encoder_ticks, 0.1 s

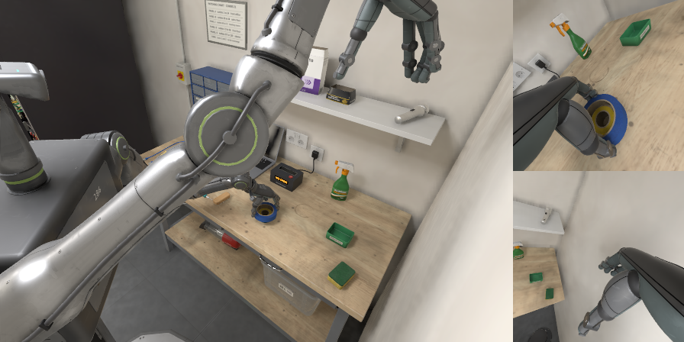R joints 123 9 33 14 -115 25, 710 23 821, 0 0 -100, 100 0 0, 114, tips 18 -13 147, 25 124 148, 5 125 149, -15 125 145, -33 123 122. L joints 9 31 107 15 -81 30, 598 459 53, 0 0 -100, -94 -34 0, 103, tips 18 3 148, 29 -118 149, 7 -117 149, -12 -51 67, -26 -49 61. Torso joints 908. Camera 439 -445 957, 10 80 -59, 99 -11 2
3444,2149,2422,2207,744,2332,114,18,-13,147,25,124,148,5,125,149,-15,125,145,-33,123,122,2156,2400,3261,2218,1126,2385,103,18,3,148,29,-118,149,7,-117,149,-12,-51,67,-26,-49,61,908

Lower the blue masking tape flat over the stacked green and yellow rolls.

3443,2149,2423,2207,744,2332,114,18,-13,147,25,124,148,5,125,149,-15,125,145,-33,123,122,2143,2378,3233,2194,1170,2377,88,19,-27,148,27,-103,151,7,-102,149,-12,-51,66,-25,-49,62,908
